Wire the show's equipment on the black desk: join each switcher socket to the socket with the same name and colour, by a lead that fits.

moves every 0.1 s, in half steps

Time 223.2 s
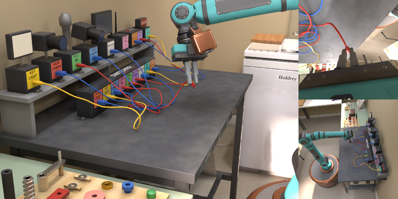C519 R535587558509587452599499516010

R444468531499582502500
R445470533499582502500
R446472536499582502500
R449472539497582503500
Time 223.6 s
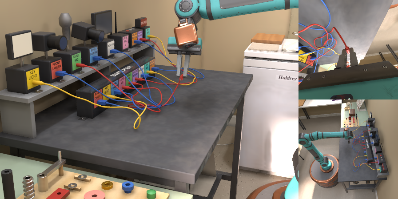C519 R526582564487587452596499471010

R450474543497582503500
R451476546499582504500
R454478551499582504500
R455480554499582504500
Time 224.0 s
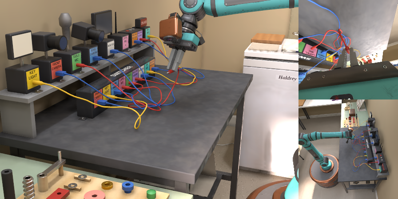C519 R518579571466586462574499432010

R458480557499582504500
R457482559500582504500
R459482560501582503500
R460482562501582503500
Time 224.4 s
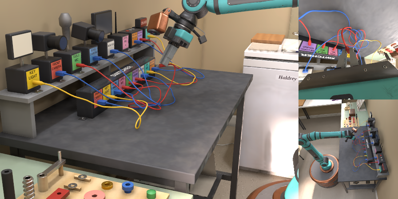C519 R511576580452585480536499407010

R459482570500582504500
R459482583502580505500
R458484602502574505500
R460486620503564503500
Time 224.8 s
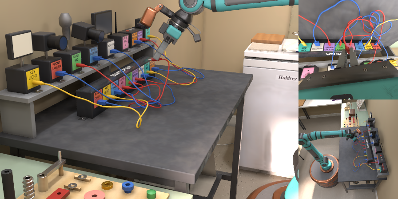C519 R504574594446584502494499400010

R464490632503548503500
R467492635503534503500
R472494635504522501500
R474496633504516501500
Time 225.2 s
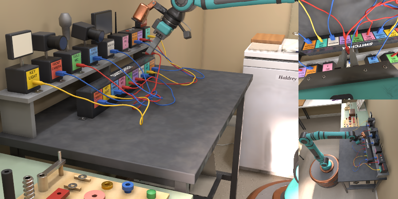C519 R499573615446583513475499403010

R474498633504514501500
R475498631503512503500
R475496631503512503500
R474496629501512503500
